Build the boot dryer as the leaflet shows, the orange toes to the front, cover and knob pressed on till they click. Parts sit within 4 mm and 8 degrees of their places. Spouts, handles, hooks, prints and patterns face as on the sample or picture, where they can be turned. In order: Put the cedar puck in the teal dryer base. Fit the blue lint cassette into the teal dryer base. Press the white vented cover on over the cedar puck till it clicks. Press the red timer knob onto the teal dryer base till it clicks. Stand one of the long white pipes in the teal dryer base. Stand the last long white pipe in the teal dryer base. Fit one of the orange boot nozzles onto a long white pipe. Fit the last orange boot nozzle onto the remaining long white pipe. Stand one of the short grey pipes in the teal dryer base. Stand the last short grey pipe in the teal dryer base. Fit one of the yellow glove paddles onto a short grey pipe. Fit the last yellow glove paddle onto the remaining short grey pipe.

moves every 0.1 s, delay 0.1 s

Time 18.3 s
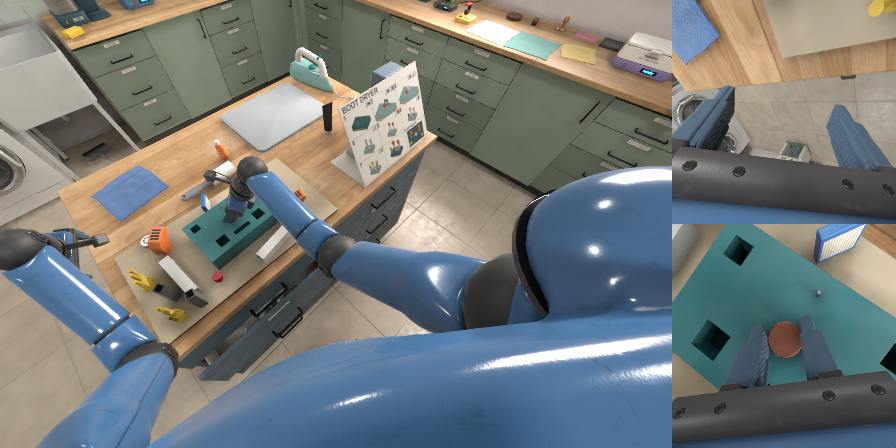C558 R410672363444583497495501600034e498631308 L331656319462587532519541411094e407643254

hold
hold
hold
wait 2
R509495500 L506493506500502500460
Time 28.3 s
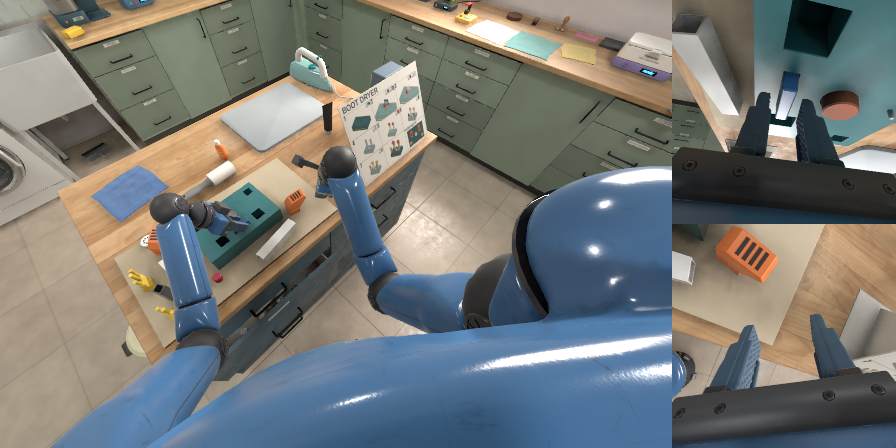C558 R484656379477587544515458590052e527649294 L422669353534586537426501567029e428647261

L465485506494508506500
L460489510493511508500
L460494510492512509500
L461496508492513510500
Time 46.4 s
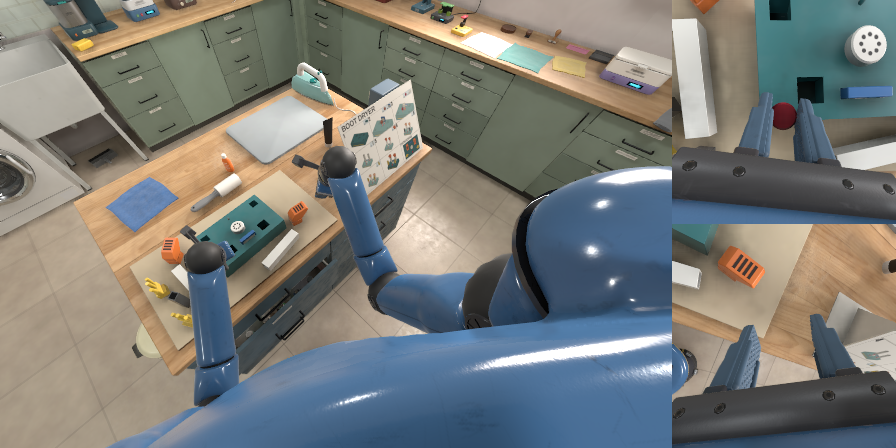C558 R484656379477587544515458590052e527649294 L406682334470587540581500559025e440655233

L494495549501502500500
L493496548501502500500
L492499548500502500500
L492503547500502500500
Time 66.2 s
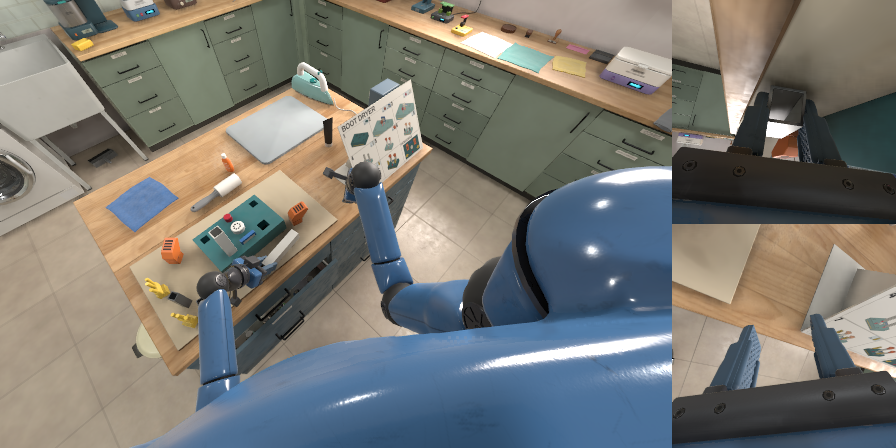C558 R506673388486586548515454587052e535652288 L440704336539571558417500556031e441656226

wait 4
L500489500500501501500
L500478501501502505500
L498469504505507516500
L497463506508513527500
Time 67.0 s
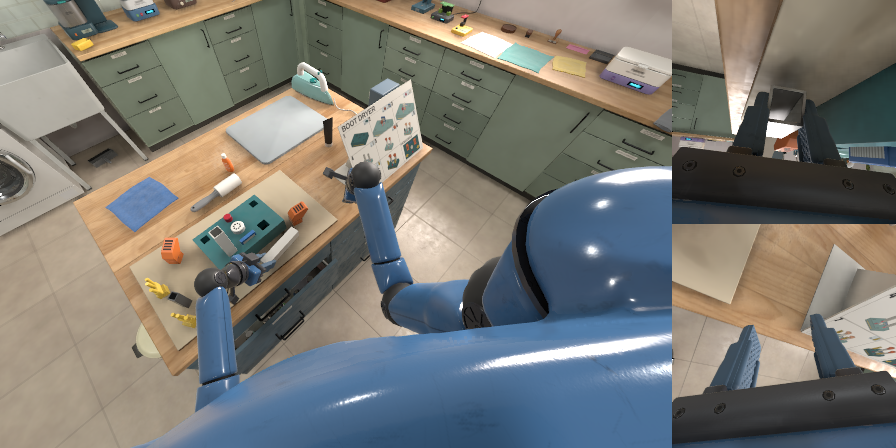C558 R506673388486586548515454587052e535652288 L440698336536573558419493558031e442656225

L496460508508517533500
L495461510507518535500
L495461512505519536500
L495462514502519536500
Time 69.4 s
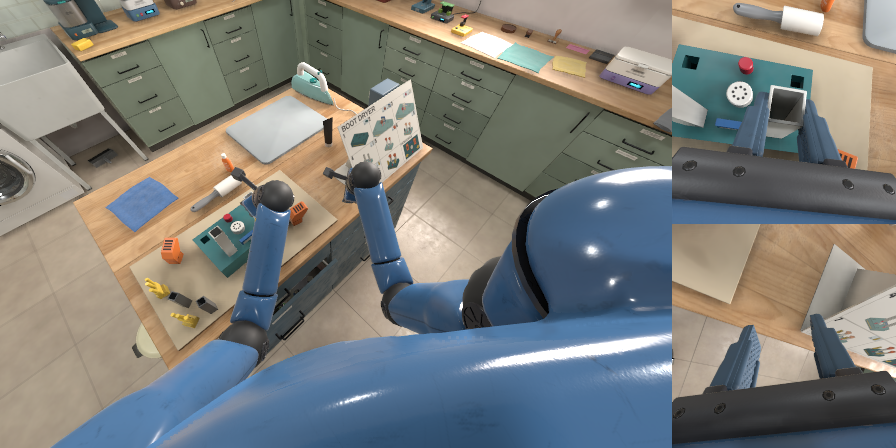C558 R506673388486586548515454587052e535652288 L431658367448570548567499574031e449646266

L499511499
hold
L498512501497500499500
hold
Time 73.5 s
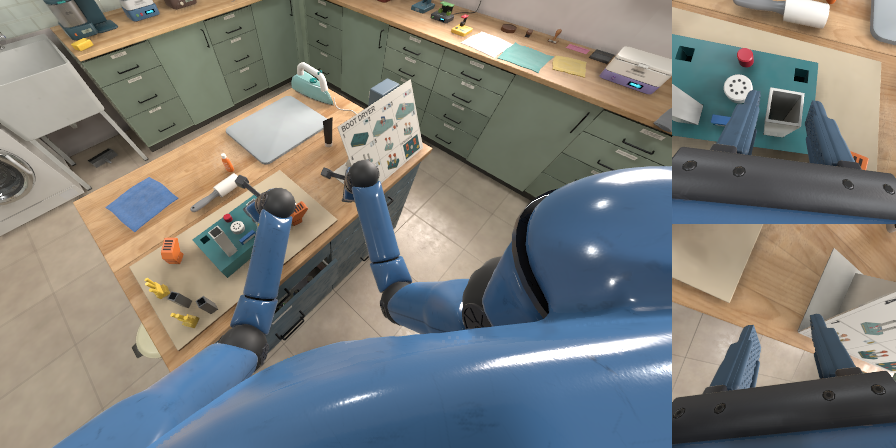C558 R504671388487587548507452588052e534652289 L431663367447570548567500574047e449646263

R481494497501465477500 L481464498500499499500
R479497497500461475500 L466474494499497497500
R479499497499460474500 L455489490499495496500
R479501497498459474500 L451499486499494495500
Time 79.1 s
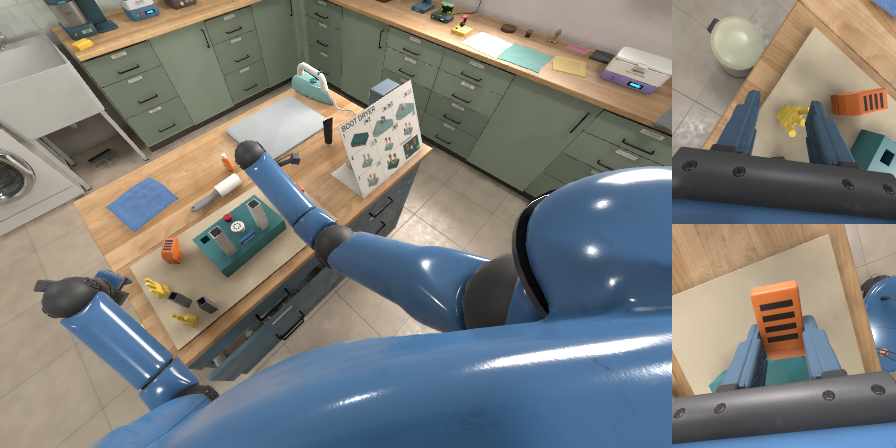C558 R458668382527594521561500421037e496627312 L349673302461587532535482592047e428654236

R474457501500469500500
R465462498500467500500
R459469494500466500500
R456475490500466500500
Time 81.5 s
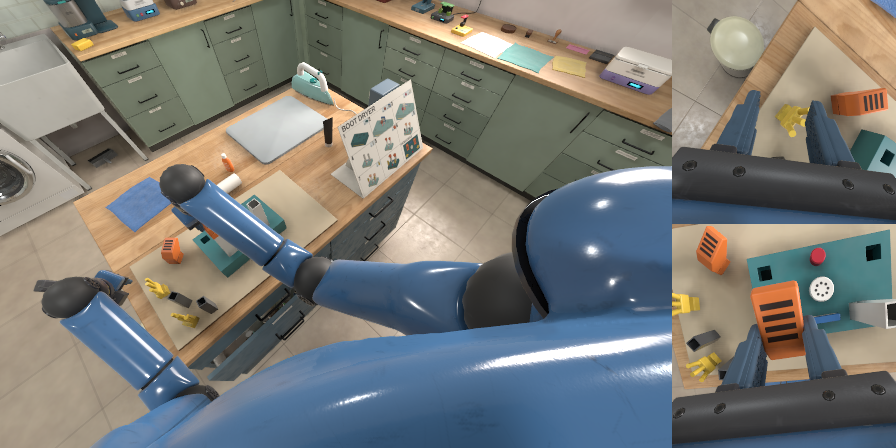C558 R408650343474594523567500575037e487630295 L349673302461587532535482592047e428654236

R501510500
R500507500
hold
hold
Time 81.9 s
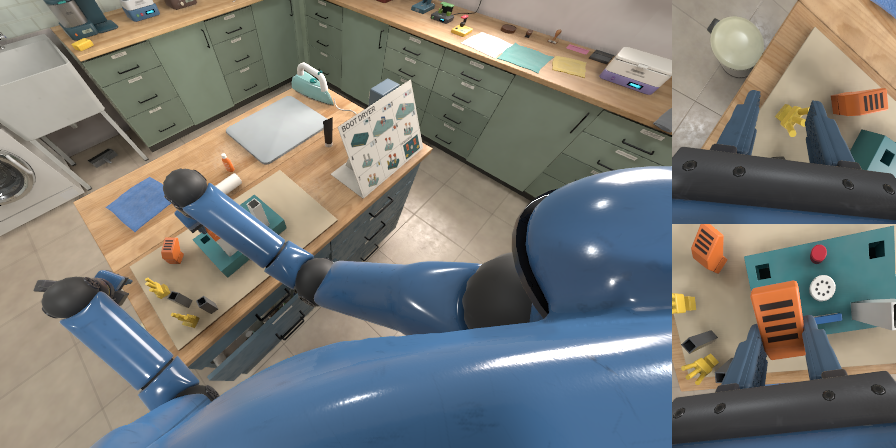C558 R408654343474594523567500575037e487631294 L349673302461587532535482592047e428654236

hold
R500505500
R500509500500501500500
R500511500
R500510500499500499500
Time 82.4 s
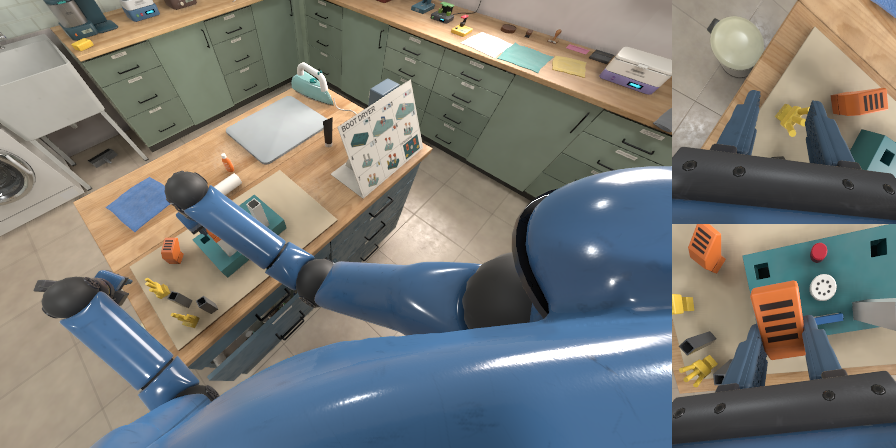C558 R408656343474594523567500574037e488631294 L349673302461587532535482592047e428654236

R500504500499500499500
R500501500500500500515
R500500500
hold
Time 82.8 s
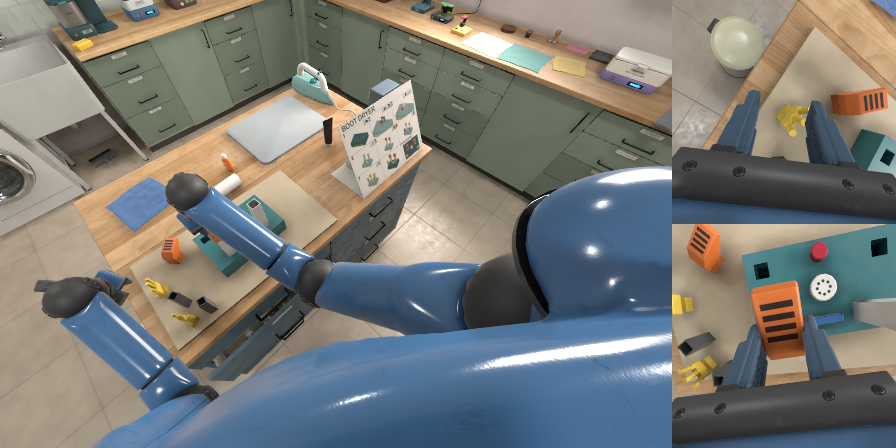C558 R408656343474594524567500574037e488631294 L349673302461587532535482592047e428654236

L500499500
hold
hold
hold
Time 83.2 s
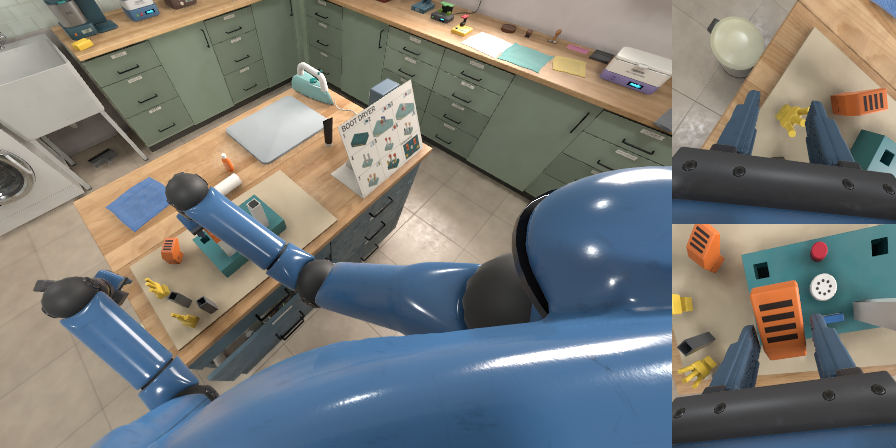C558 R408656343475594523567500574052e488631294 L349673302461587532535482592047e428654236

hold
R508494493 L501493503499494497509
R518489486 L502488507497487493500
R530487482500503501500 L504490513495478488500
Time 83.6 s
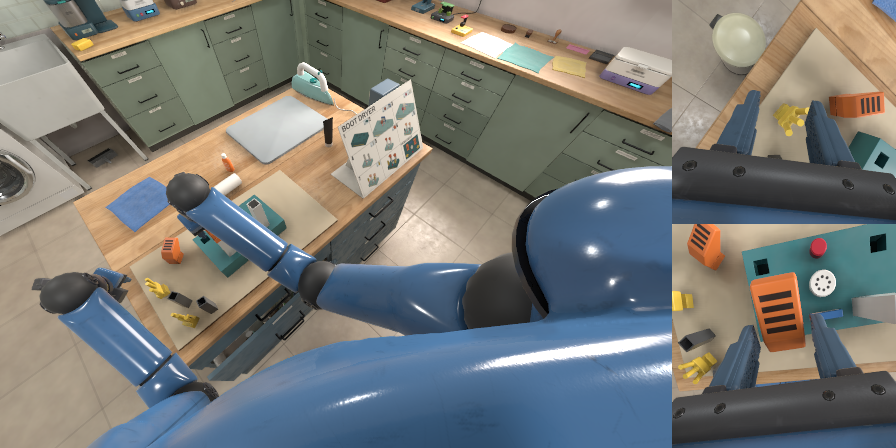C558 R411654341474594523567500574052e489632293 L349671303462588528528482594050e427653237

R541487484500506502500 L506496518495471483500
R549495495499510503500 L507500522497467481500
R552504507499513504500 L508503523499464480500
R551511515499514504500 L509505525502464479500
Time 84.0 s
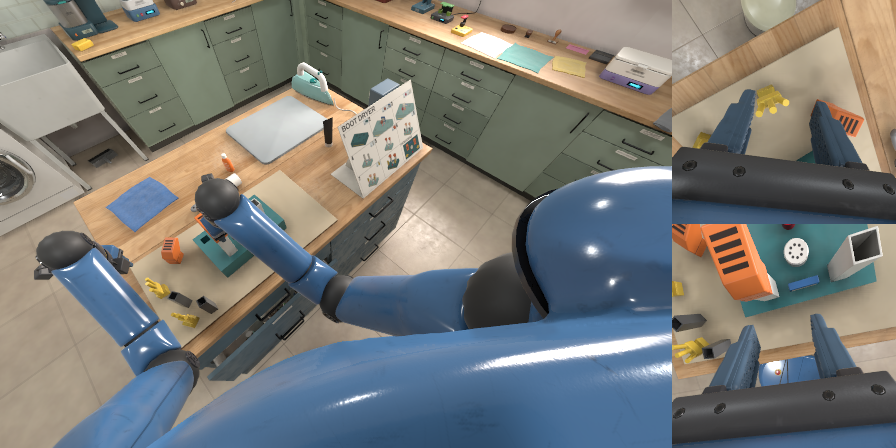C558 R429651337473593526575503566052e499641289 L352670312478597510480486597056e416648252

R549515521500514504500 L509506526505464479500
R547516524500514504500 L508507526509463481500
R546517525500514504500 L507508526511463483500
R545518526501514505500 L506509526514463485500
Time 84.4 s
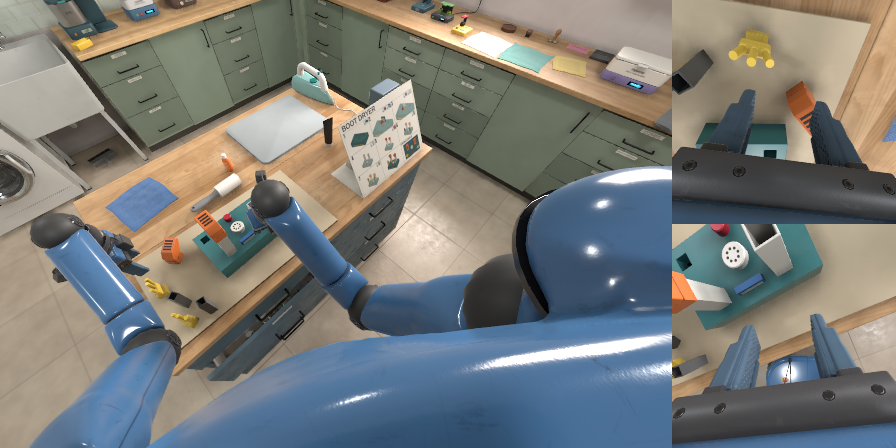C558 R450657346473591531587509548052e515649286 L355674323503599514428492569056e407641260

R545519527502514504500 L504509526516464487500
R544519528502514504500 L503511525517465489500
R544519528502514504500 L501513522516467492500
R544519527502514504500 L500513517513475496500
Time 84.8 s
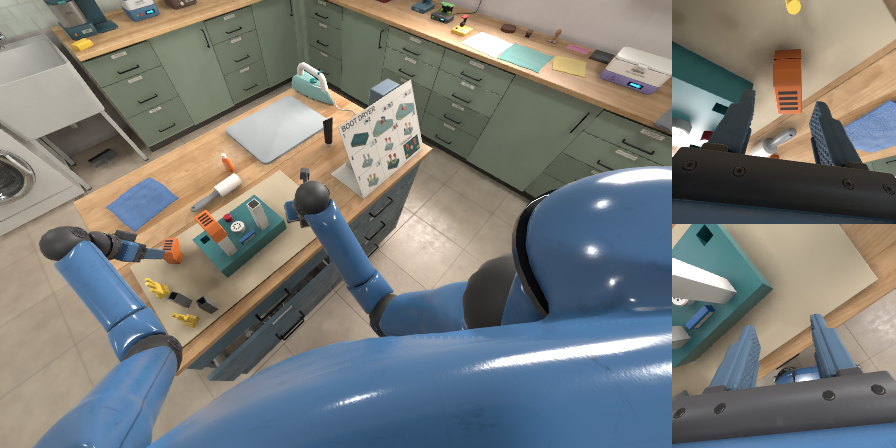C558 R470666359474588539594515529052e527653282 L357678335507592540402499520056e408642258

R541518525502513503500 L500512512509485498500
R533514519501509502500 L500508506505493499500
R523509512
R512504505501501500500
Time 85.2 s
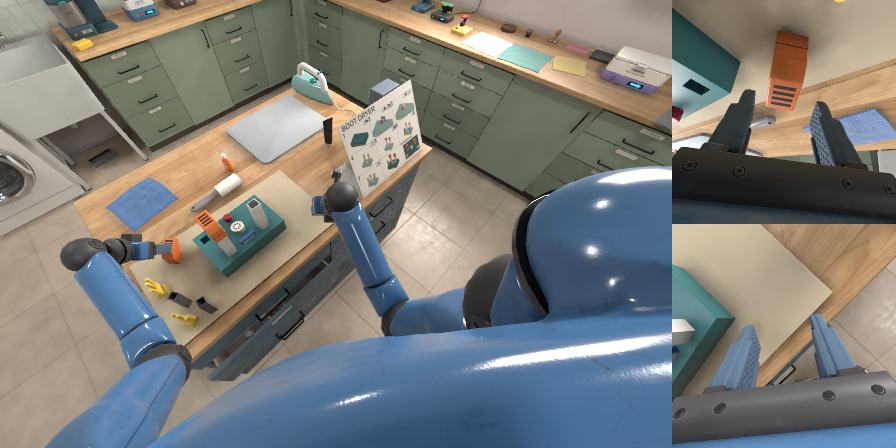C558 R486673368477587544597519514052e534654278 L357683339501586550400501500056e412645254

R503501501 L499499499500500501500
hold
hold
L501509503
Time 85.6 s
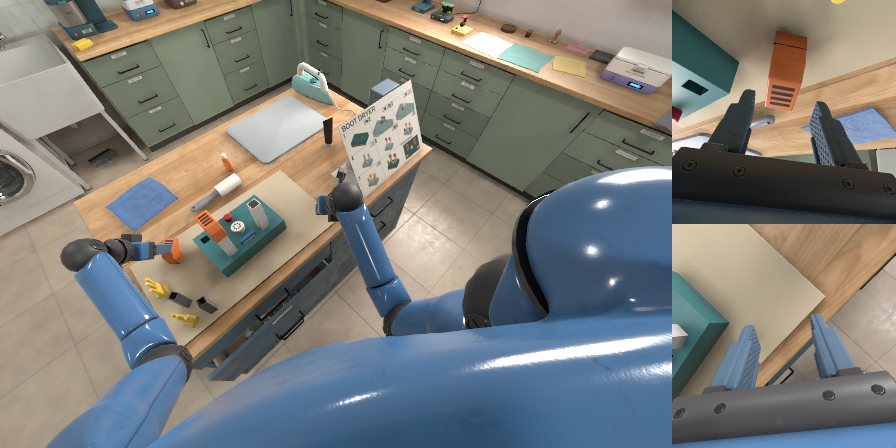C558 R488674369477586545597519514052e535654277 L357683339500586550400500500056e413646254

L502519505
L502523506499500500500
L500523506
L499519505
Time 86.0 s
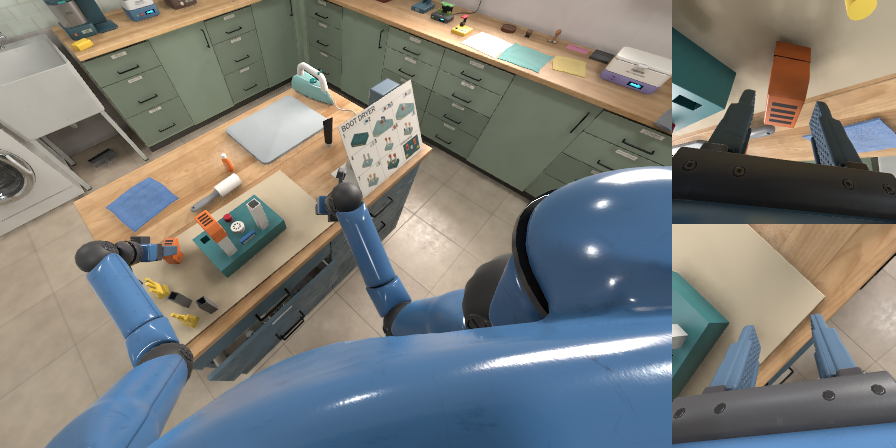C558 R488674369477586545597519514052e535654277 L357691341500587550400500500056e413646254

L500514503
L501507501
hold
hold
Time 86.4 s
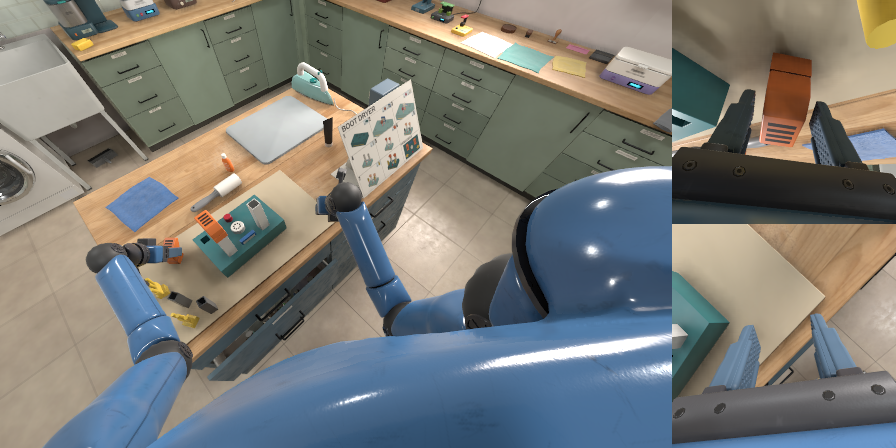C558 R488674369477586545597519514052e535654277 L357696342500587550400500500056e412645255

L500499500500500500460
L500500500500500500460
L500500500500500500460
hold
L500499499500500500460
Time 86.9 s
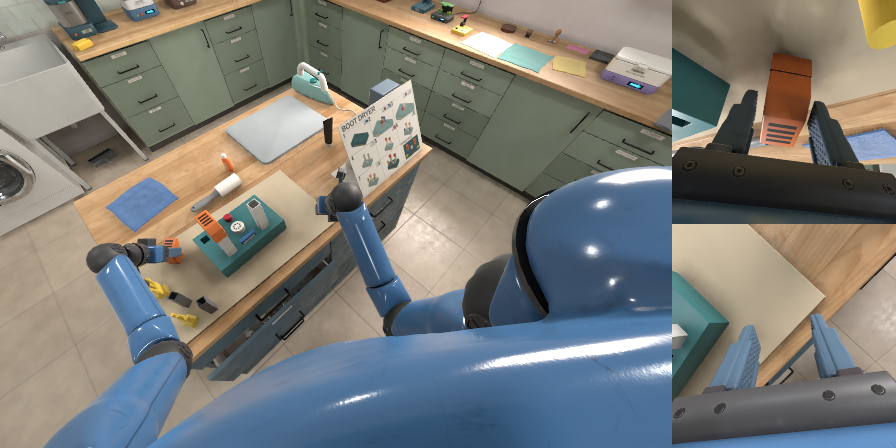C558 R488674369477586545597519514052e535654277 L357696342500587550400500500045e412645255

L500499499500500500462
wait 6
L500499500
hold
hold
L500489500
L501477500
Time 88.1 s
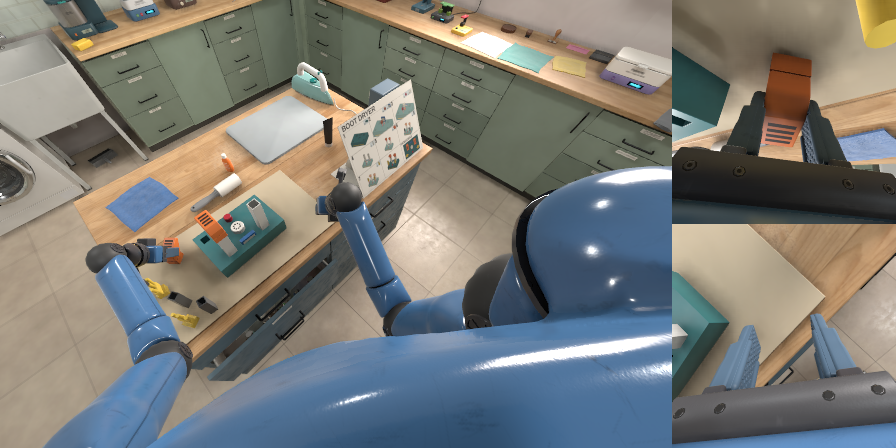C558 R488674369477586545597519514052e535654277 L357696342500587550400500500037e412645255

L502465502500499500500
L505457507500497500500
L511456516500493500500
L518461523500490500500
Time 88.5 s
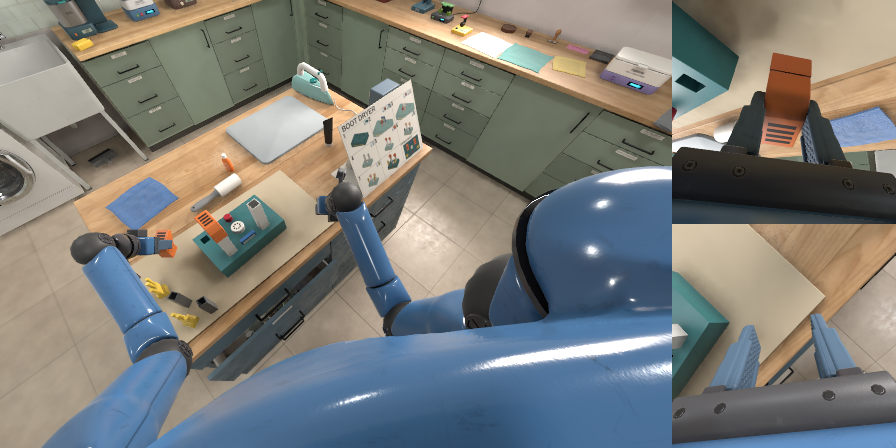C558 R488674369477586545597519514052e535654277 L358682344499587550400500498037e412644257

L525467528500488500500
L529471529500487500500
L532473527500486500500
L535475525501486500500
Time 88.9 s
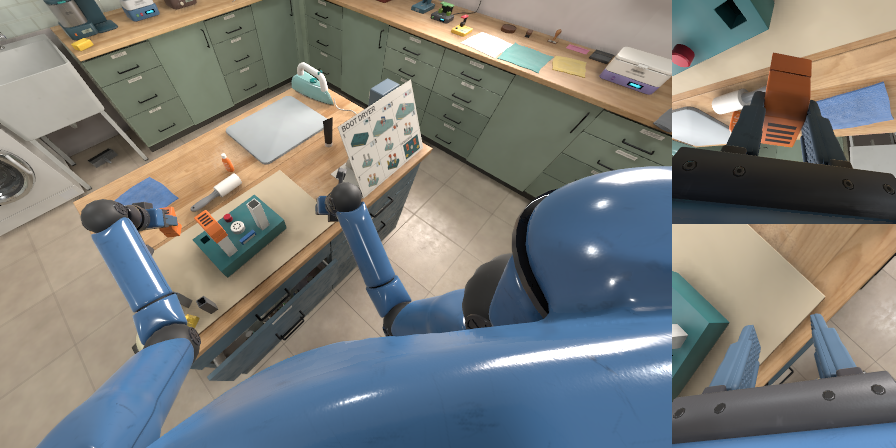C558 R488674369477586545597519514052e535654277 L368666355490587548402500480037e416642264

L537478523501487500500
L539479521500487499500
L542481517500487499500
L543482514500487500500
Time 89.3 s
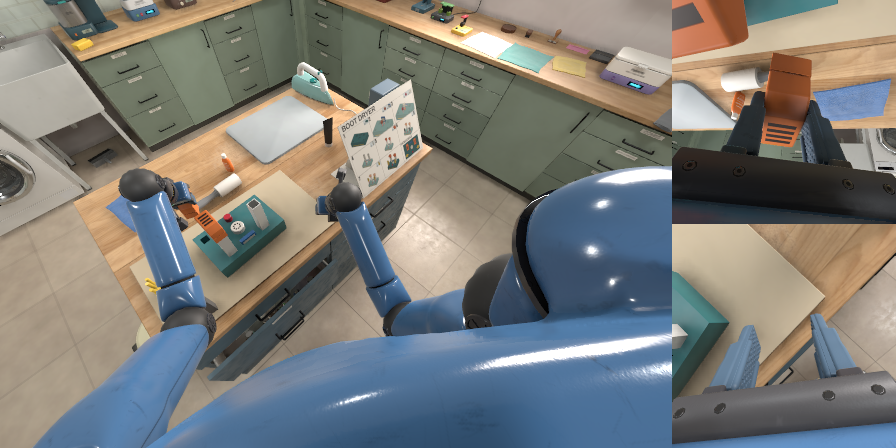C558 R488674369477586545597519514052e535654277 L384656366480587545409500460037e423640272

L545484511500487500500
L546485507500487500500
L547486503500486500500
L548488499500486500500
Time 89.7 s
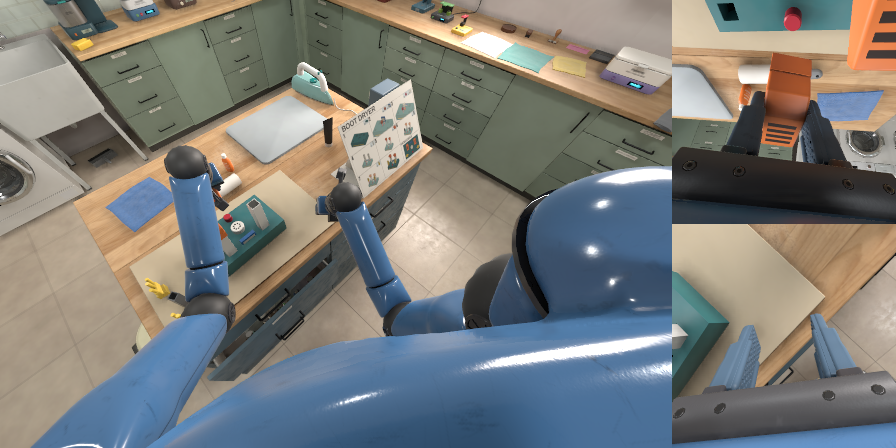C558 R488674369477586545597519514052e535654277 L404649371471587541419500442037e433637278

L547492495500488500500
L544497493500490499500
L533503493500493499500
L520507494500497500500
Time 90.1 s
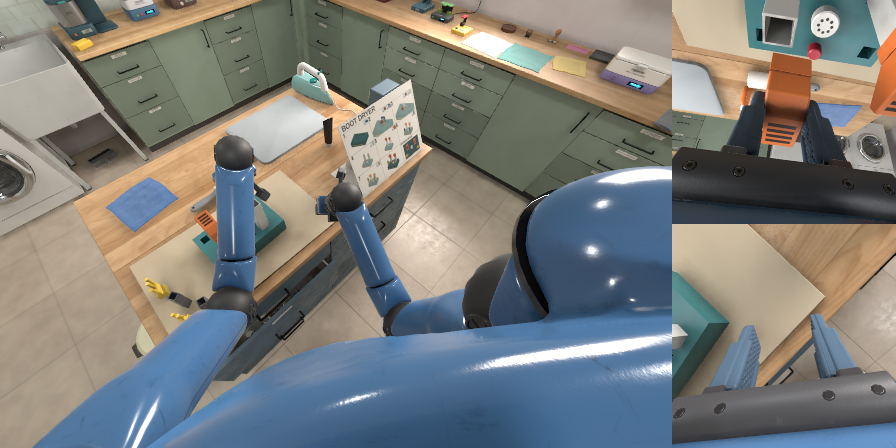C558 R488674369477586545597519514052e535654277 L425645369464587534431500427037e444636281

L508506497
L501502499
hold
hold
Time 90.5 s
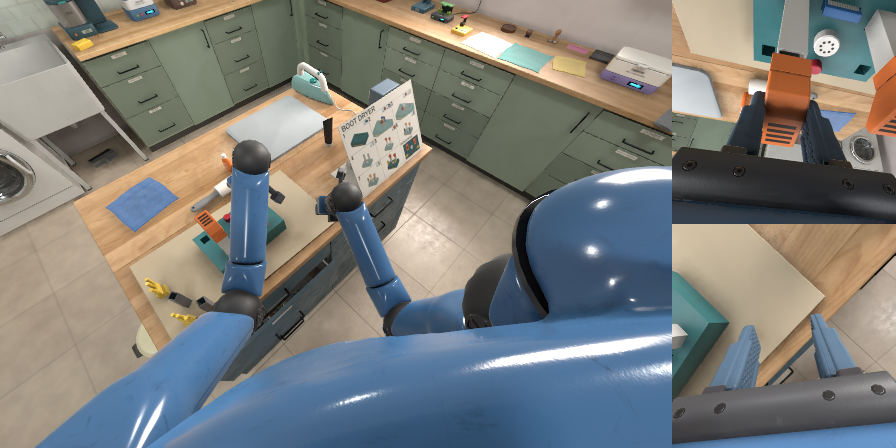C558 R488674369477586545597519514052e535654277 L430648368463587533433500426037e446637279

L500502500
L500506500
L500507500
L500507499
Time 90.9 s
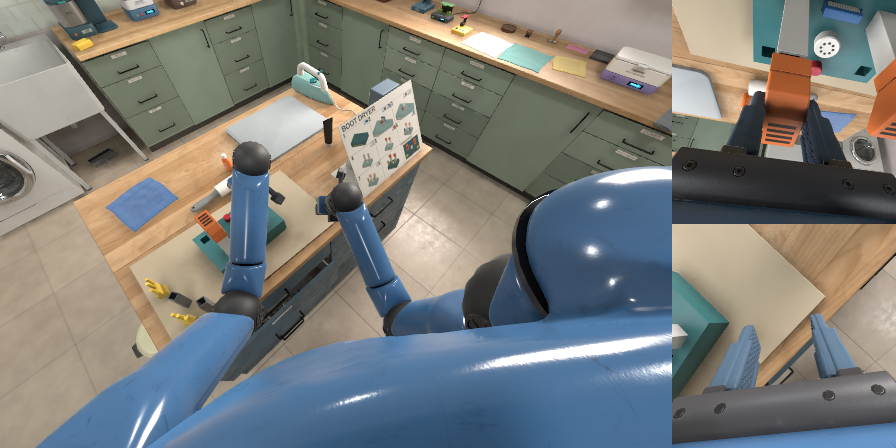C558 R488674369477586545597519514052e535654277 L430649368463587534433500426037e446637279

L500508499499500500500
L500509500
L500506500
hold
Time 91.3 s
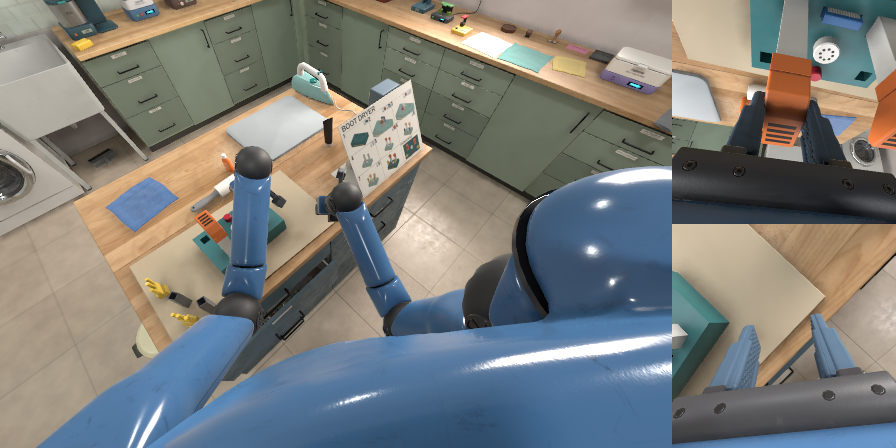C558 R488674369477586545597519514052e535654277 L430653368463587533433500426037e446638278

hold
hold
L500505500
L500510500
L500512500
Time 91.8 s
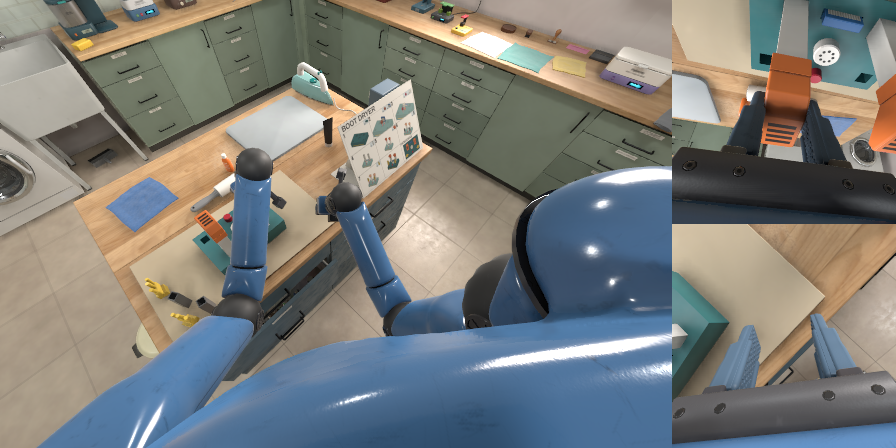C558 R488674369477586545597519514052e535654277 L430654368463587533433500426037e446639277

L499510500499500500500
L499505499499500500500
L500501500500500500515
L500500501
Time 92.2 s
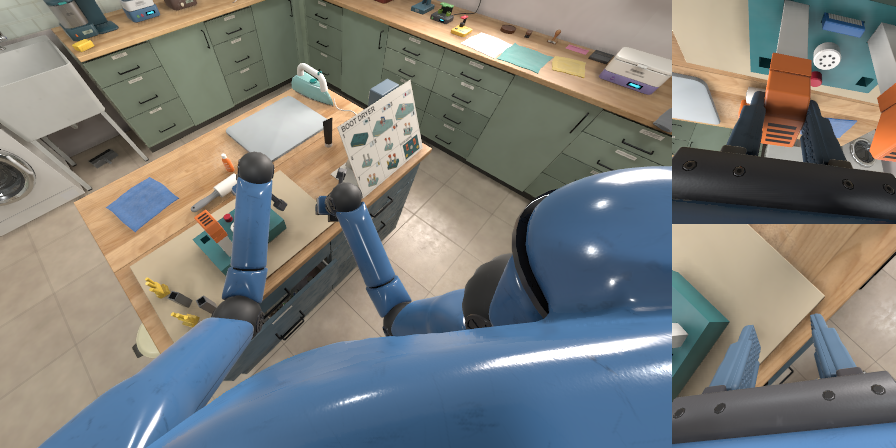C558 R488673369477586545597519514052e535654278 L430656369463587533433500426037e446639277

hold
hold
L500500499
hold
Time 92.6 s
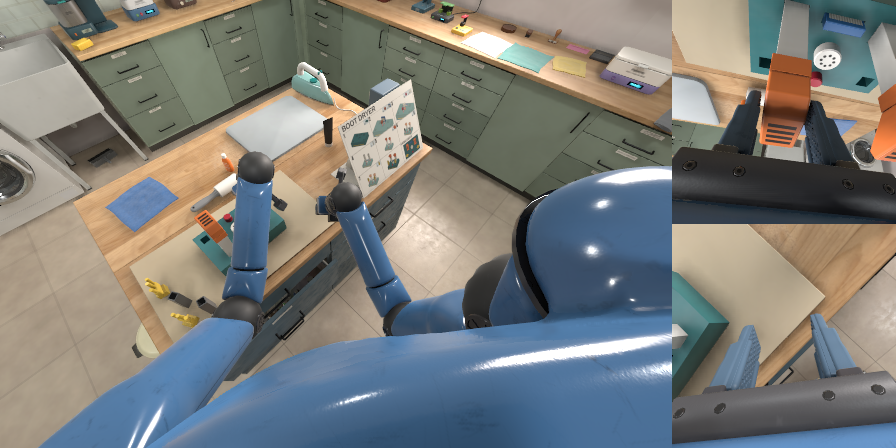C558 R488674369477586545597519514052e535654277 L431656368463587533433500426052e446639276

hold
hold
L504490496
L508481489501499499492
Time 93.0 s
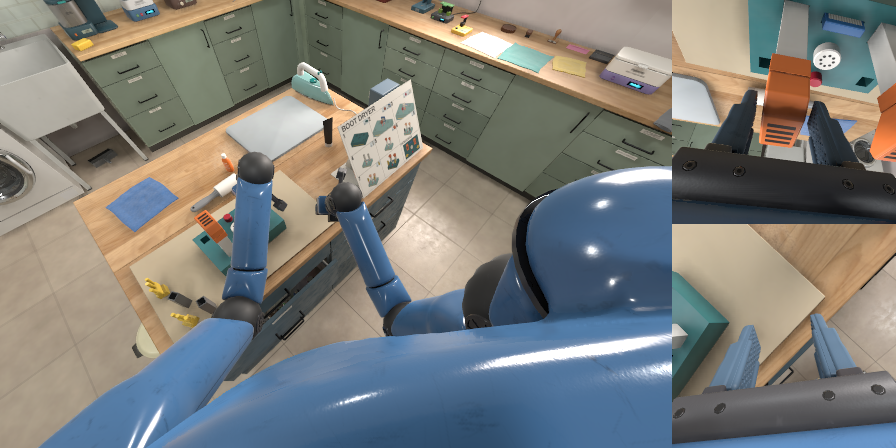C558 R488674369477586545597519514052e535654277 L431655368463587533433500426052e446639276

L505483473507493496500
L499491458514485492500
L491499451520479486500
L484505450523475482500
